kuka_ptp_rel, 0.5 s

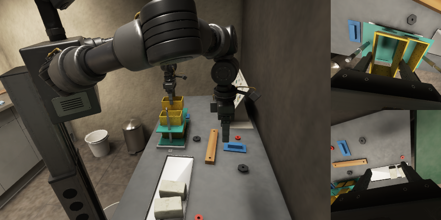R joints 114 53 -123 100 -75 12 -13, 506 -430 1118, 0 0 -100, -54 -84 0, 82. L joints 97 13 -115 92 -66 6 -44, 532 122 1026, 0 0 -100, -54 -84 0, 73. Torso joints 885. Base. Camera 173 -882 1486, 26 86 -44, 93 -35 -13

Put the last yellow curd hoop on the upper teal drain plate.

R: PTP_REL {A1 0.05, A2 0.11, A3 0.00, A4 0.16, A5 -0.01, A6 -0.05, A7 0.04}
L: PTP_REL {A1 -4.69, A2 -0.91, A3 -1.83, A4 -3.50, A5 2.70, A6 -3.12, A7 -2.20}
L: GRIP(68.4)
